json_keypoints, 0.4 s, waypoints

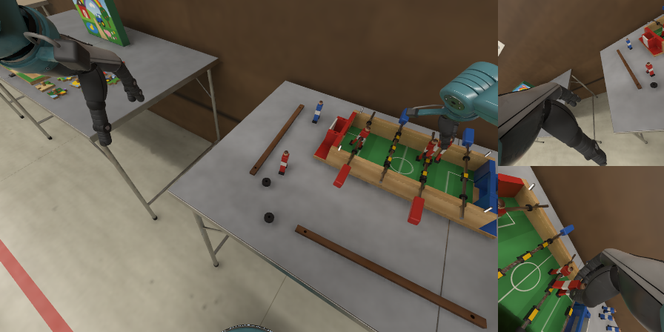R 621 -472 144, -18 -33 -93, 87 -49 0, 13, tips 15 32 124, 21 60 125, 4 61 125. L 448 244 319, -3 0 -100, -100 0 3, 96, tips 15 12 123, 21 -106 124, 4 -106 125. Base. Camera 160 6 556, 63 5 -77, 8 -100 0
{"right": {"points": [643.4, -432.4, 255.0, 607.0, -463.4, 143.7, 635.7, -479.6, 143.7], "thumb": [14.8, 32.5, 124.1], "index": [20.7, 60.3, 125.2], "middle": [3.9, 60.7, 125.2]}, "left": {"points": [450.6, 244.5, 438.7, 389.6, 244.5, 320.2, 505.6, 244.4, 317.3], "thumb": [15.2, 12.0, 123.1], "index": [21.2, -105.7, 124.2], "middle": [4.1, -106.2, 125.3]}, "base": [0.0, 0.0, 0.000]}

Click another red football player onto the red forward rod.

{"right": {"points": [643.4, -432.5, 251.9, 612.4, -466.6, 140.6, 630.3, -476.6, 140.6], "thumb": [16.7, 47.5, 120.1], "index": [20.8, 50.5, 121.3], "middle": [3.9, 55.1, 122.3]}, "left": {"points": [450.6, 244.5, 438.7, 389.6, 244.5, 320.2, 505.6, 244.5, 317.2]}, "base": [0.1, 0.0, 0.000]}
